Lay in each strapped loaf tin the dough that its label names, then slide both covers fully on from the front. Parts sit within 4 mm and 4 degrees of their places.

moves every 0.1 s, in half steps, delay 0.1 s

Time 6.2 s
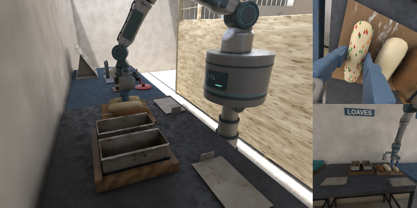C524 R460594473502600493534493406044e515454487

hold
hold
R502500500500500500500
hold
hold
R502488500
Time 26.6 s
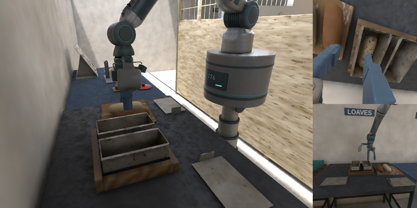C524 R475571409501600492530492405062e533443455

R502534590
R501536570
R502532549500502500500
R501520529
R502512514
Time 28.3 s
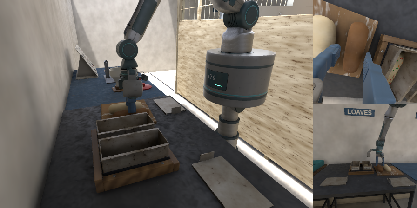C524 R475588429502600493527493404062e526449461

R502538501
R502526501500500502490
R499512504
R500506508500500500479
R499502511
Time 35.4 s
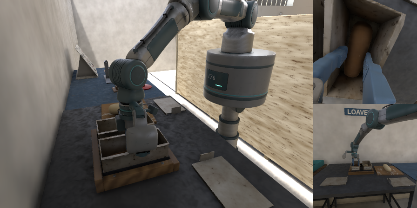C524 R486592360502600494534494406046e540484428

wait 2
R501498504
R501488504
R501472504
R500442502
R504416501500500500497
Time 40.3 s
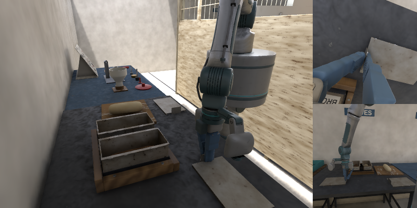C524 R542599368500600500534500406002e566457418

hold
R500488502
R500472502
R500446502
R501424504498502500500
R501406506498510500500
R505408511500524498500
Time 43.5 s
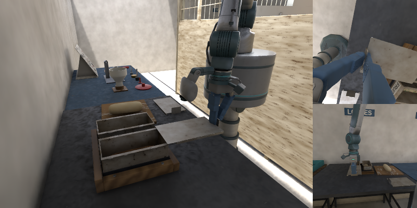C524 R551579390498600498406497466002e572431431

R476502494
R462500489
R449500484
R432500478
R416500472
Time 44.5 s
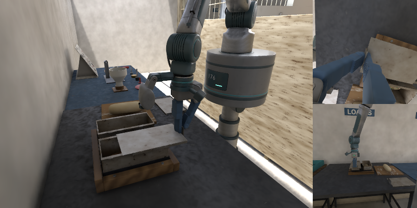C524 R516579377498600499406498466002e555445431

R446500483
R465500490
R478500495
hold
R498500500
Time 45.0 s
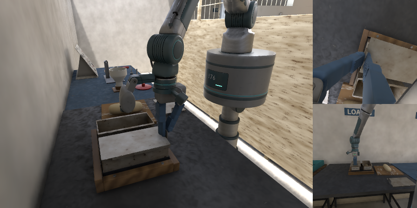C524 R507579374497600498406497466002e551450431

hold
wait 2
R500502502500500500510
R500502502500500500509
hold
hold
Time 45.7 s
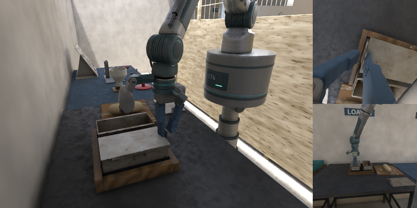C524 R507579374497600498406497466016e551450431

hold
hold
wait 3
R500488502
R499472502
R497446503500498500500
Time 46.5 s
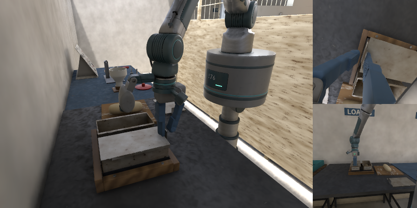C524 R507577374497600498406497466015e551448431

R499432513500492500500
R507454546500472498500
R519492584500450498500
R527520607501438498500
R528524610502434500503
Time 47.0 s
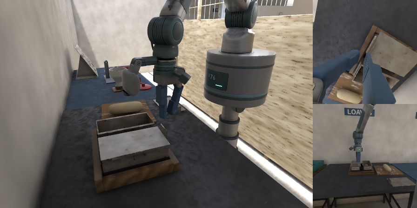C524 R509569388498600498421497439015e552436439

R528524610502434500500
R528524610502434500500
R528526610502434500500
R528526610502432500500
R528526610502432500500
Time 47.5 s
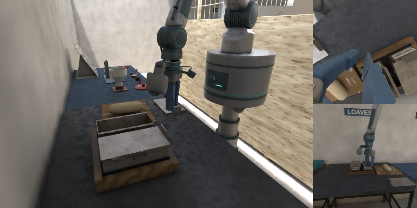C524 R516576415499600498468498405018e550429449

R528526610502434500500
R528526610502434500500
R528526609502436500503
R527528605502446501500
R527530596502460501500
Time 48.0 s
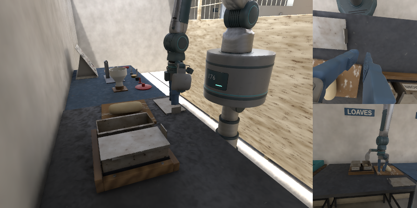C524 R522582443499600499523499403018e544427459

R522528577502476500500
R517522558502488500500
R509516535
R507510521
R504506509
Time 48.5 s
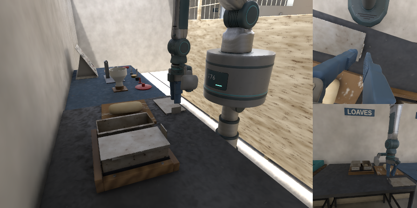C524 R526587456499600500534500406021e538430464

hold
hold
hold
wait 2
R502502500
hold
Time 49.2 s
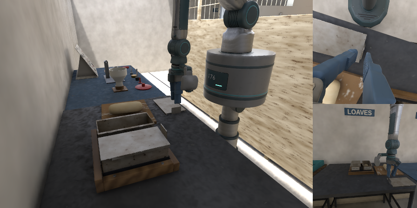C524 R526587457499600500534500406021e538430464

hold
hold
R502510501
R502520501
R501534504
R501544504
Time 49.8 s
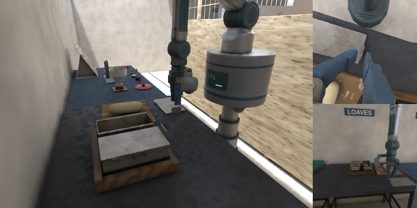C524 R526591457500600500534500406021e536433463

R501546506
R501544506
R501534504
R500524502
R500512502
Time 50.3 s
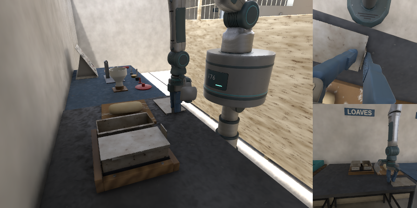C524 R526600457499600500534500406021e531442460

hold
hold
R502502500498500500479
hold
hold
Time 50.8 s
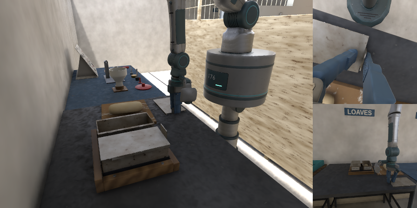C524 R526601457499600499534500406011e530443460

R500500502
hold
hold
hold
hold
R502488500
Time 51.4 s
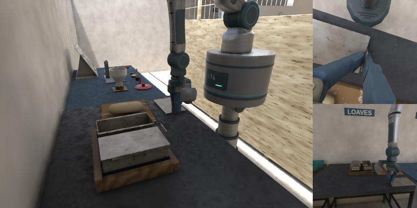C524 R526601458499600499534499406002e530443461

R502472500
R500446500
R502422500502498500500
R504406493502488500500
R508406483500474500500
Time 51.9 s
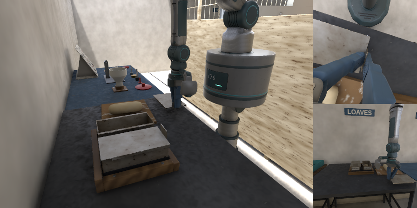C524 R526588457499600499535500406002e539428464

R514430467500450498500
R520458456501432498500
R522484449502422500500
R522494447500422500500
R524500447500422500500
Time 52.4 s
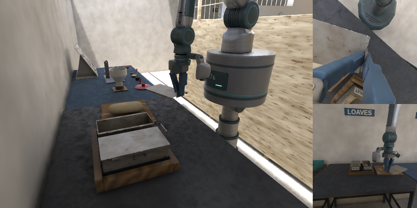C524 R530575447500600500577500436002e550420461

R524500448500422500500
R524502448500420502500
R522500449500422502500
R524502447500424500500
R524504447498430500500
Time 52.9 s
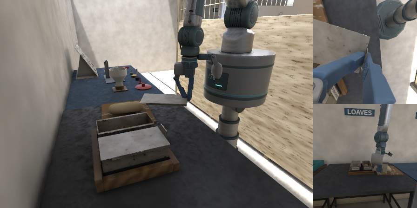C524 R536575434499600500600501501002e556421452

R522508449498450500500
R520508456498470500500
R515508469500486500500
R508506483
R505504495
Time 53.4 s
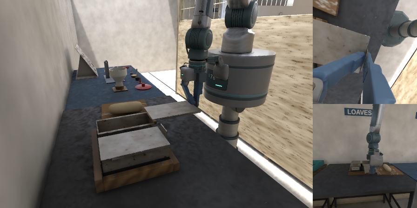C524 R541577422500600500594500534002e560423446

R501502498
R500500500
R500500502499500502500
hold
hold
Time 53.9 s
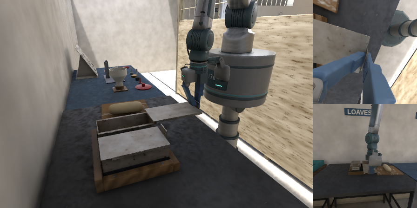C524 R541577421500600500594501534002e560423445

hold
hold
R499500504
hold
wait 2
R499508502
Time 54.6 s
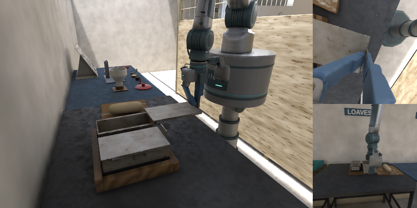C524 R541577422499600500594501534002e560423446

R497516503
R494518501
R489514499
R485506498
R478502495
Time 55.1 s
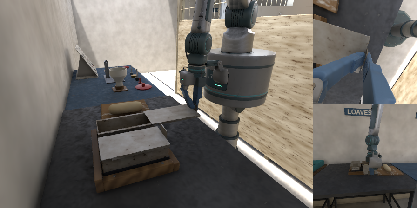C524 R539581421499600500594501534002e558426444

R464500489
R448500482
R430500477
R417500474
R406500470
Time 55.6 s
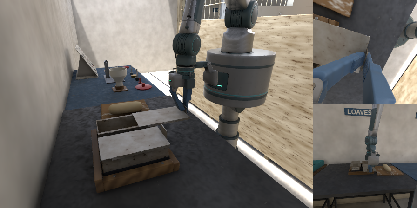C524 R524581416500600500594500534002e552431445

R403500467
R405500468
R412502471
R428502477
R446500481
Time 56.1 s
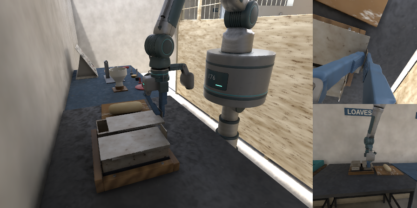C524 R501581408500600500594500534003e543440446

R464500489
R480500495
R491500498
R498500500
hold
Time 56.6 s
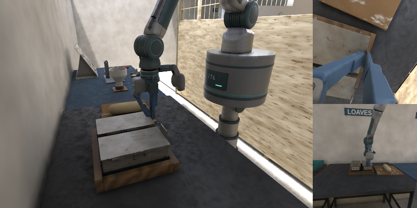C524 R496581406499600500594501534002e541442445

hold
hold
R500502500500500500510
R500502500500500500509
hold
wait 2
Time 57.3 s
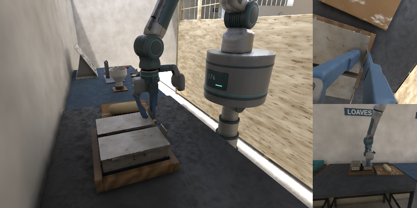C524 R496581406500600500594500534015e541443445

R500492502
R500482502500500500509
R505462503
R512446505498500500536
R518440508
R523448509500500500539
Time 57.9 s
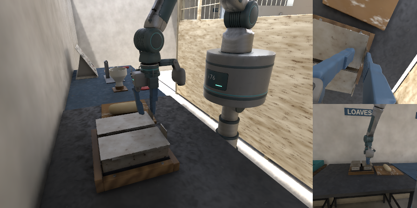C524 R497572406499600499594501534049e545434448

R525452510
R528452512502500500525
R539448517
R551444520
R552452520
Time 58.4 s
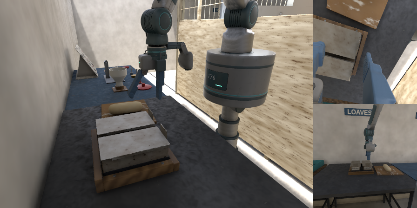C524 R505559409499600500594501534090e553422453

R544466518
R530482511
R517492508500500498500
R509496504
R505498505
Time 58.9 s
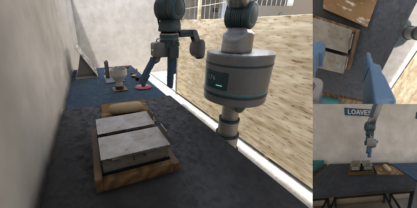C524 R513552412499600500594501534090e558417456

hold
hold
hold
hold
hold
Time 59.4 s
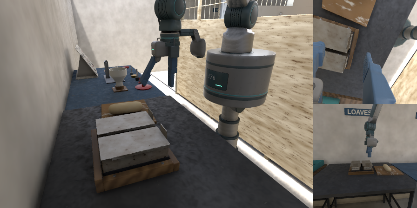C524 R513552412500600500594500534090e559417456

hold
hold
hold
hold
hold
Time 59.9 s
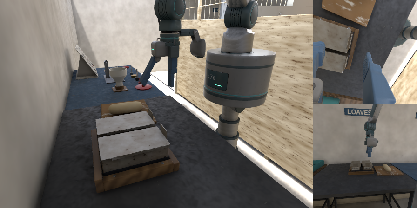C524 R513552412500600500594500534090e559417456

done
